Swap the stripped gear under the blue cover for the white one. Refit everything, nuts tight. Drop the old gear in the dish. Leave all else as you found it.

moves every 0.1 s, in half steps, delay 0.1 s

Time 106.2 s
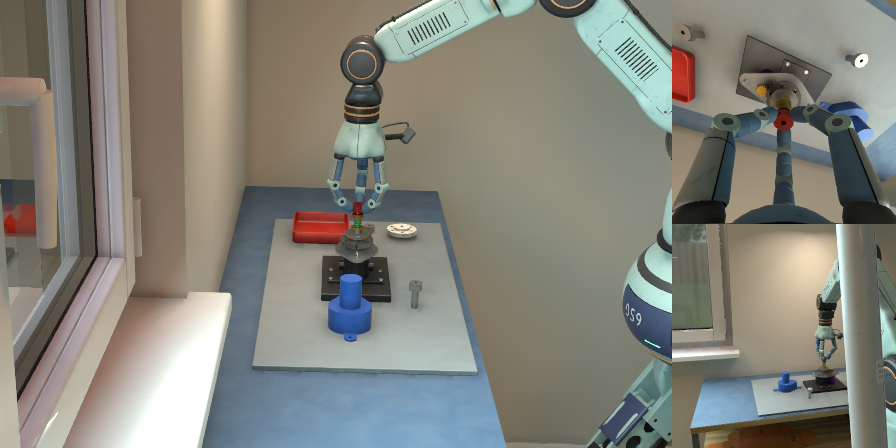C520 R514655708500600500508500400018t500483646i515508646m485509646e593557701

R500500500500392500500
R500500500500402500500
R500500500500412500500
R500500500500424500500
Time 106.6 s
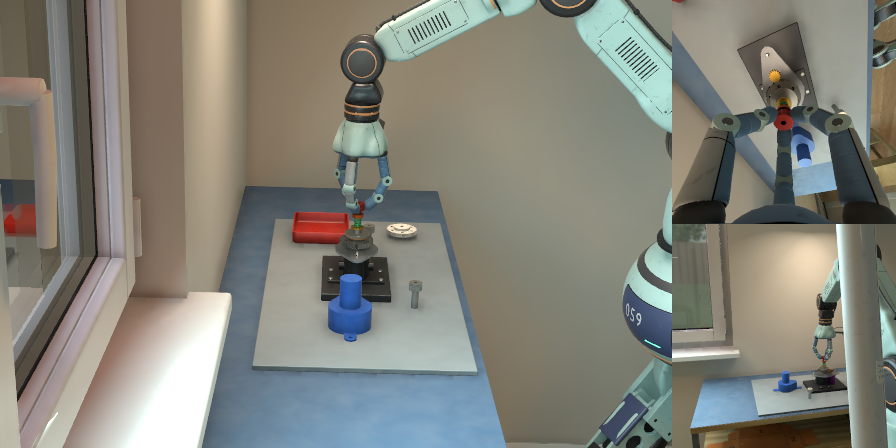C520 R514655708500600500575500434018t500483646i515508646m485509646e593557701

R500500500500436500500
R500498500500462500500
R500494500500486500500
hold
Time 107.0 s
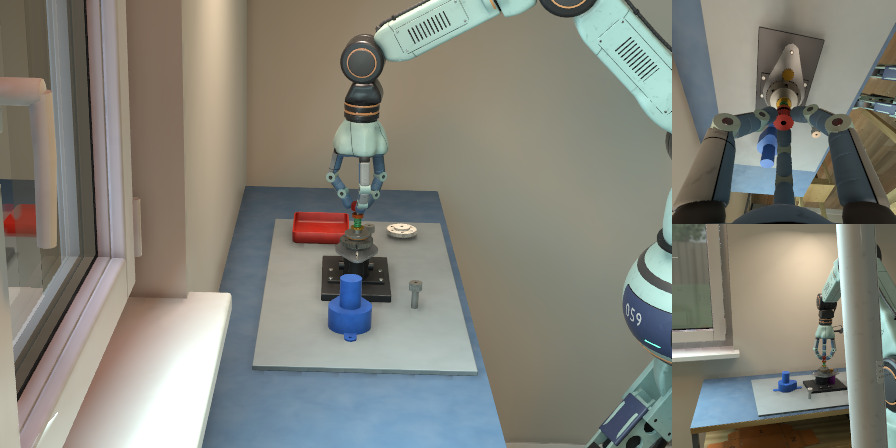C520 R514655708500600500594500467018t500483646i515508646m485509646e593557701

hold
hold
hold
Ri491493495
R500502500
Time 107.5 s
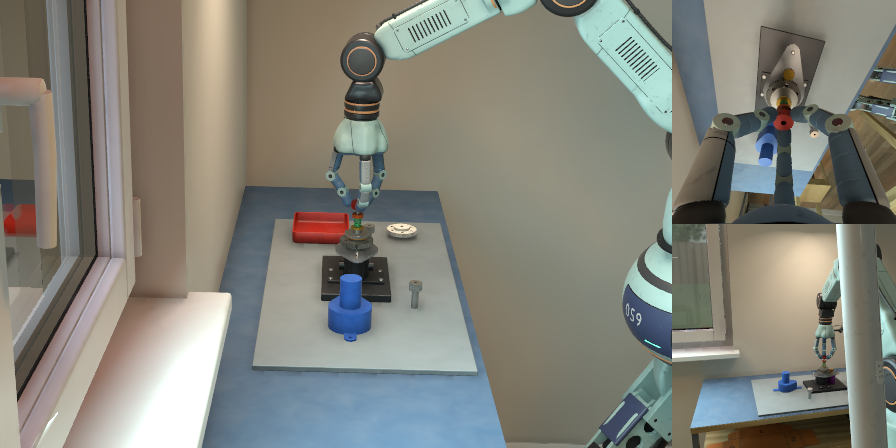C520 R514654708500600500595500467018t500483646i515508646m485509646e593557701

hold
hold
hold
R500490500
R501482497500502500500
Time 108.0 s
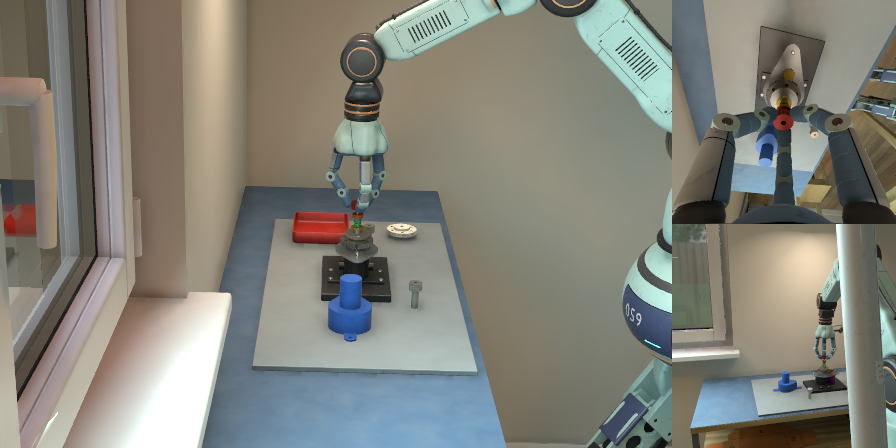C520 R514655708500600500595500467018t500483646i515508646m485509646e593557701

R508478487500514500500
R517482472500526500500
R534504446500538500500
R546530424500546500500
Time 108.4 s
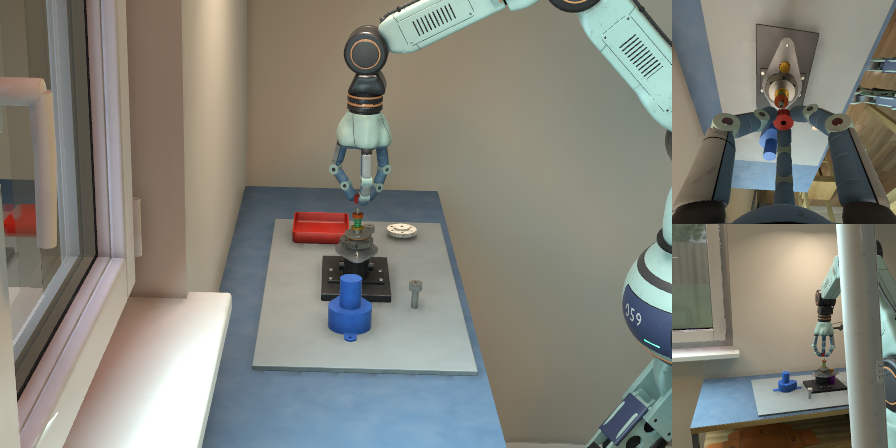C520 R516651704500600500589500455018t500483646i515508646m485509646e597553698

R552548413500550500500
R552556413500548500500
R554560411500550500500
R555558413499550498500i490494495m509493495
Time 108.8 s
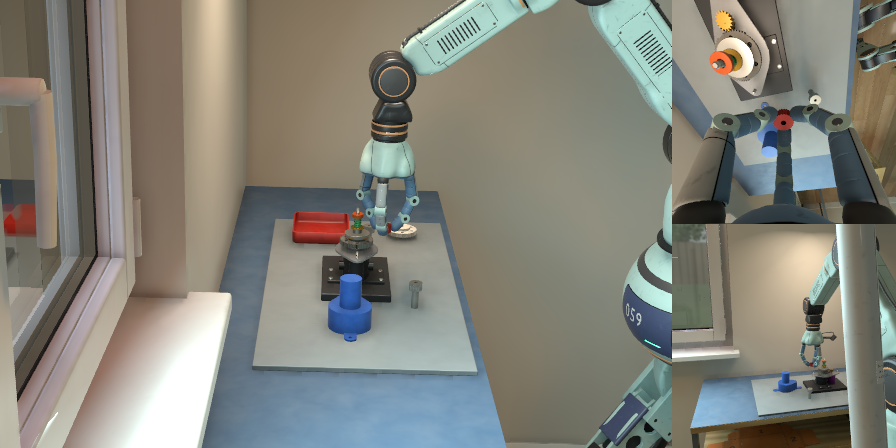C520 R528662685499600500567501426018t500483646i515508646m485509646e600551690

R555558413499550498500
R554560411498550501500
R552564415498550501500
R547566423500548500500
